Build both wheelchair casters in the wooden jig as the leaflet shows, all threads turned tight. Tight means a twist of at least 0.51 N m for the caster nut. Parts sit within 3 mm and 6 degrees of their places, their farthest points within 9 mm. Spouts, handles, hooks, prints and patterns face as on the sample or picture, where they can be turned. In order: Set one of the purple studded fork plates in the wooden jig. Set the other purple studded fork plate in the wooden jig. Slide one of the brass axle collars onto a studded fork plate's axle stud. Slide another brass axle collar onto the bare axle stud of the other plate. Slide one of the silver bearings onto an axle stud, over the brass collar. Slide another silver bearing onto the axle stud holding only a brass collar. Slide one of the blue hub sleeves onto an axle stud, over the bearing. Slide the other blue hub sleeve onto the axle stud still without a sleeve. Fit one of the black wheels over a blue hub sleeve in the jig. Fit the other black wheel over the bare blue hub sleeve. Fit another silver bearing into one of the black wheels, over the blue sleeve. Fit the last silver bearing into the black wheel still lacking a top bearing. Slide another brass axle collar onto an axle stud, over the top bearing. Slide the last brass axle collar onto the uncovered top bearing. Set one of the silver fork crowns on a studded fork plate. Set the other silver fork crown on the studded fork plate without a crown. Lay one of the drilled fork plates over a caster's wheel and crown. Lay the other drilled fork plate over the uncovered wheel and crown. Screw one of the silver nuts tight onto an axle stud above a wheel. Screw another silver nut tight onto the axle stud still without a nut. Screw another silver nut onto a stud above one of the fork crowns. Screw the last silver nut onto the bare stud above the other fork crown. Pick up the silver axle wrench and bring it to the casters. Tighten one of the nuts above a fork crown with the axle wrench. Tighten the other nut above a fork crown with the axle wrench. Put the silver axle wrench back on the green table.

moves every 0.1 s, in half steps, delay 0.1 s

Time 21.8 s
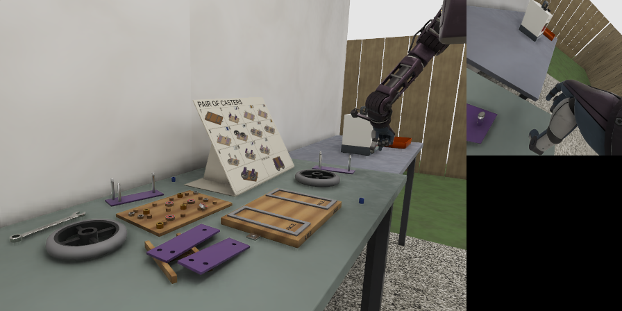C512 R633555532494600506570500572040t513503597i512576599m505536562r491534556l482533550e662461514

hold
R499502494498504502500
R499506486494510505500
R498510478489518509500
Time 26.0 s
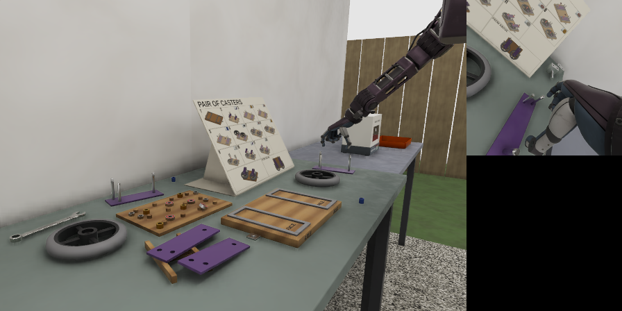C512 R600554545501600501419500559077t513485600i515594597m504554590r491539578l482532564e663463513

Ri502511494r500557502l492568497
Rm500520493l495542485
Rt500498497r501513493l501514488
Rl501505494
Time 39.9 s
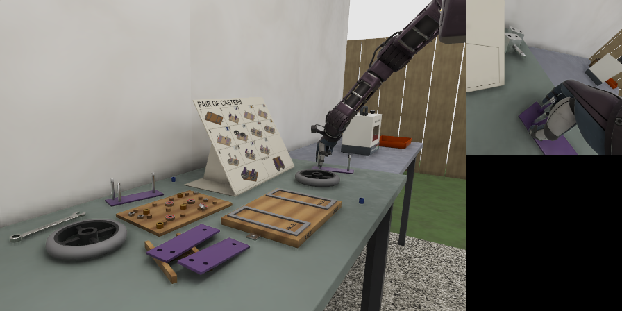C512 R587569548487599501505500600029t513511604i513568605m505536563r491534556l482533550e631473511

Rt500504500i500495500
Rt500503500i500495500
Rt500503500i500495500
Rt500499500i500495500
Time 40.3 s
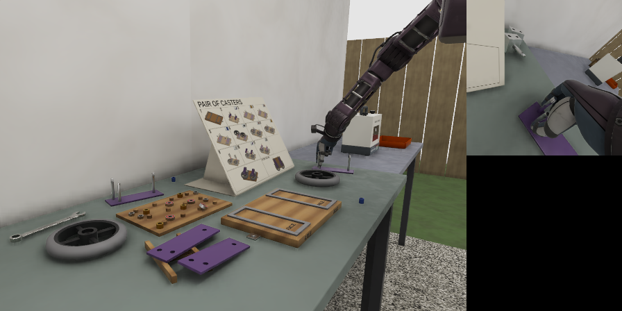C512 R587569548487599501505500600019t513517604i513561606m505536563r491534556l482533550e631473511

Rt500503500i500496499
Rt500510498i501490497m500500498r500500498l500500498
Rt501517496i502486496m500500497
Rt501517496i502486496r500500497
Rt501517496i502485496m500500497l501500498
Rm500500497r500500498
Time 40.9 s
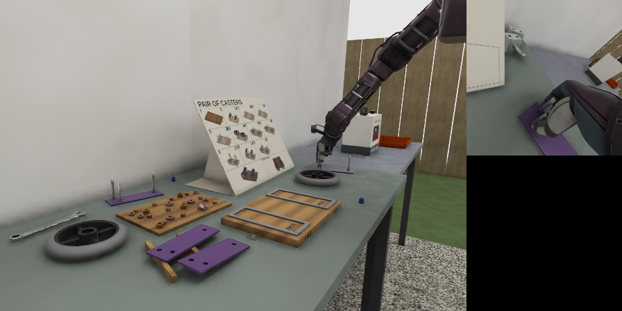C512 R587569548487599501505500600017t513518604i513558605m505536560r491534553l482533548e631473511

Rr500500498l501500498
Rm500500497r500500498l500500498
hold
R500498498500500498500t501508499i500492499m500500497r500500498l500500498
R500496498499500492500t501507499i500494499r500500498
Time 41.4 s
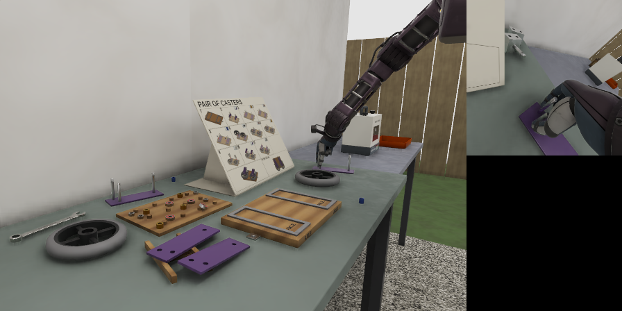C512 R587569548487599501505500600016t513518604i514558605m505537556r492534551l482533545e631473511

R500494496501500486500m500501498l500501499
R498494496501500484500r500501499
R498492498499500486500m500501500r500501499e478492502
R498488500499500490500t501509498i501491498l500501499
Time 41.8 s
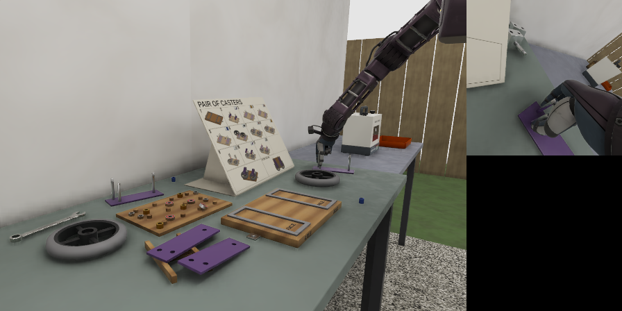C512 R587569548496600500505500600018t513518604i513559605m505537553r492534549l482534544e629472511

R500486498499500494500t500511498i501489498r500501499
R500484498502500496500t500513498i501487497m500500499
R502482498t500514497i501486496r500501499
R500480498t500516496i502485495
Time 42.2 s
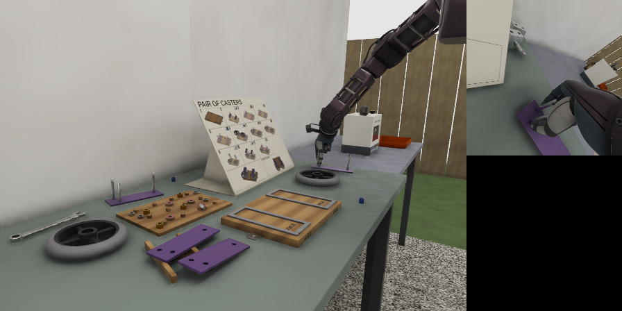C512 R587567549500600500505500600018t514518605i513558606m505538553r492535548l482535543e627471512

R500484496t500517496
Rt499518495i502485496
R502500498t500509497i501492498
Rt500504499
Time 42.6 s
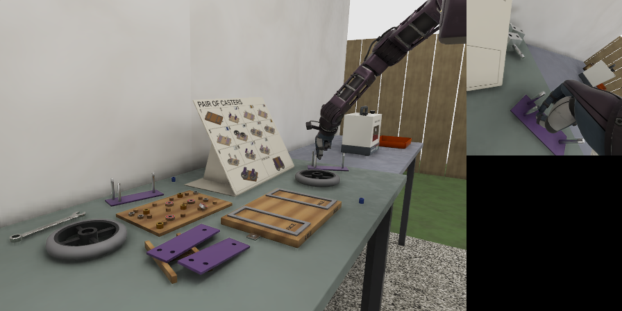C512 R587564548500600501505499600000t514534601i515544601m506537553r492536547l482535543e628469513

Rt499493504i498507504m500499510r500498508l501498507
Rt499494504i498506504
Rt499497503
Rt500503501i500498501
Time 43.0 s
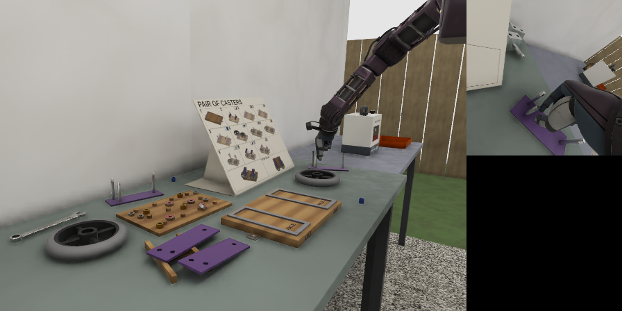C512 R587565549500600500505500600001t512528604i513549605m506536561r492534554l482533549e628469513

Rt500506500i500495500
Rt500506500i501495500
Rt500501501i500500501
Rt500488502i499515502
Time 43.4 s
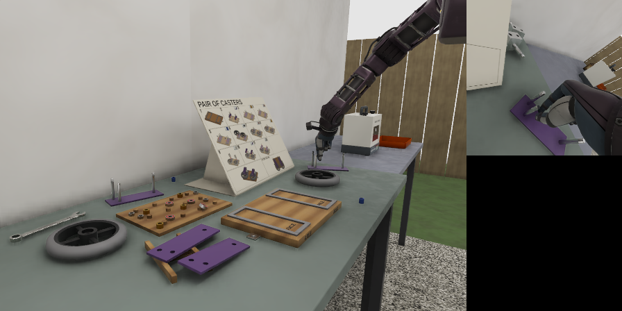C512 R587565549500600500505500600000t512534605i514546606m506536563r492534555l482533550e628469513

Rt500472502i499528502
Rt500465500i499536498
Rt501470497i500529497
Rt500479496i500519496
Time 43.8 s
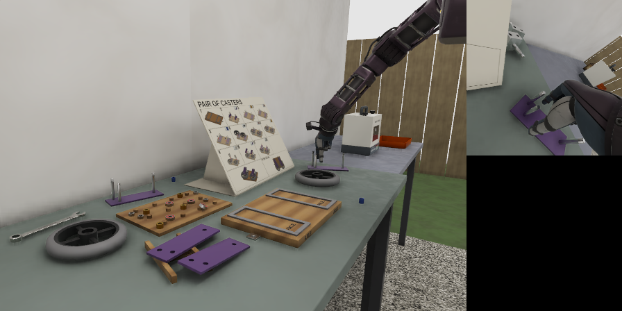C512 R587565549500600500505500600044t513501606i512580606m506536563r492534555l482533550e628469513

Rt500488497i500509497
hold
hold
R504500498500502502500t500505501i500496501
R508502499t500509500i500495500
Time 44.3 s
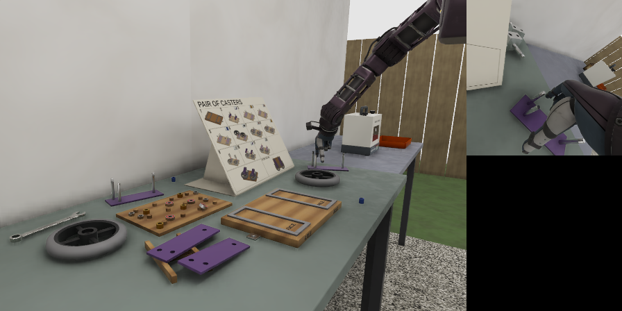C512 R587565549500600500505500600059t513490603i513586605m506536563r492534555l482533550e628469513

R514504501500506504500t500508499i500496499
R520506502501508506500t500506496
R524508502501510508500t500505494
R526510502501510508500i500497494
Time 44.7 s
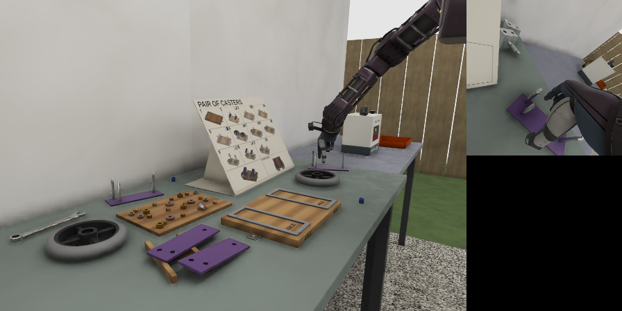C512 R590566549498600500509500600046t513499603i513579606m506536563r492534555l482533550e630470513

R522508502501510508500t500502499i500496497
R518506500501508506500t500509500i500490499m500500499r500500499l500500499
Rt500500499i500500497m499500500r499500500l500499500
Rt500507498i500494500m500500499r500500499l500500499
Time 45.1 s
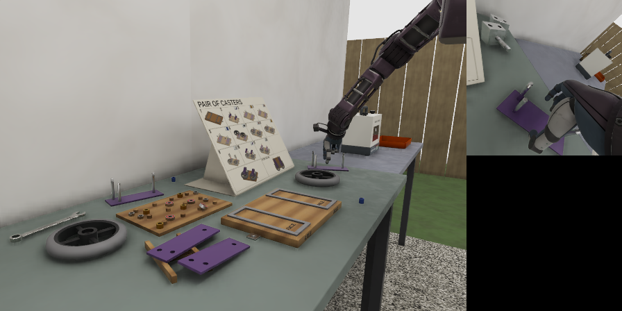C512 R594568550492600501516500599039t513504599i513575602m506536562r492534555l482533550e633471513

Rt501511498i501489499m500500497r500500498l500500498
Rt500497499i500503498m500500501r500500501l500500501
Rm500500501r500500501l500500501
R500502498
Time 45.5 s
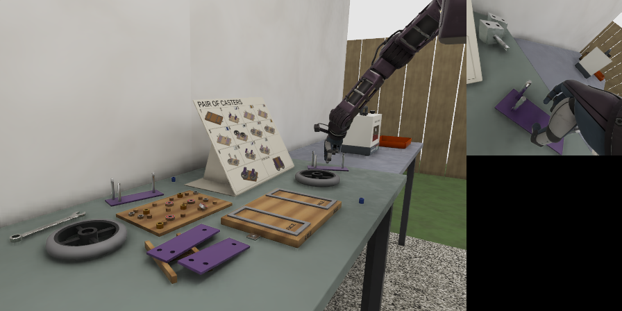C512 R595568550492600501516500599026t513513598i513566601m505536561r492534554l482533549e634471513

R500506498
R500514498
R500522496t499499500
R500528496t500499500
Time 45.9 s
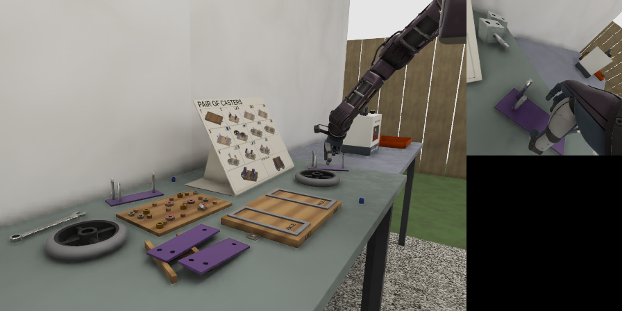C512 R595569550492600501516500599040t513503597i513576598m505536562r492534555l482533550e633472512

R500526498
R500520498
R500512498
R500506498
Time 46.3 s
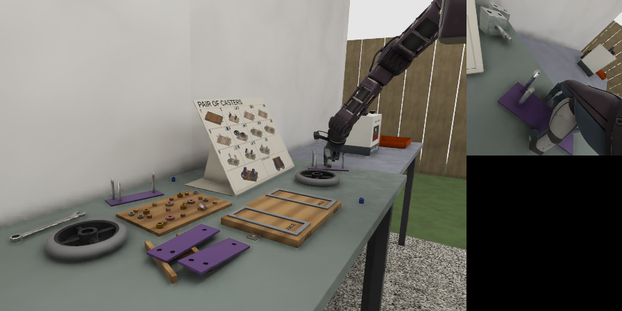C512 R595575550492600501516500599041t513503597i513576598m505536562r492534555l482533550e630477509

hold
Rt500500501
Ri500499500
hold
Rt500503497i500495495
R500510498t500508499i500493500
